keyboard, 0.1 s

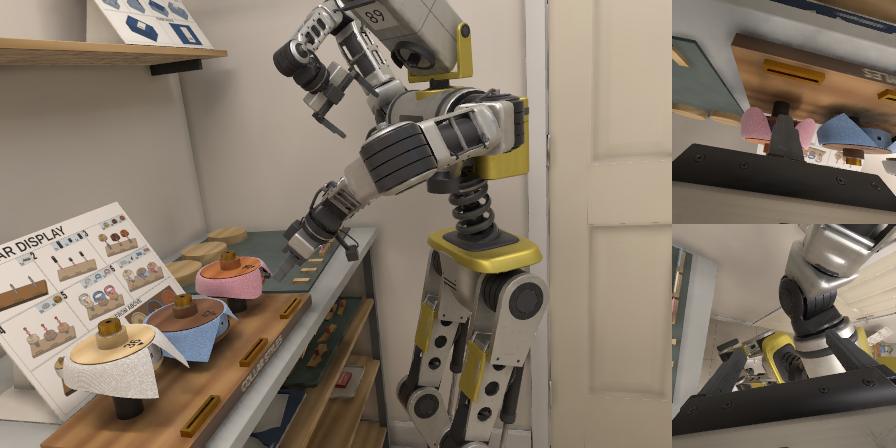R 42 74 1262, 63 64 44, 71 -70 1, 110. L -154 360 1004, -68 71 19, -28 -1 -96, 0. Base. Camera 467, -3 26 97, 99 11 0

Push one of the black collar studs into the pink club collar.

L> a4 w1
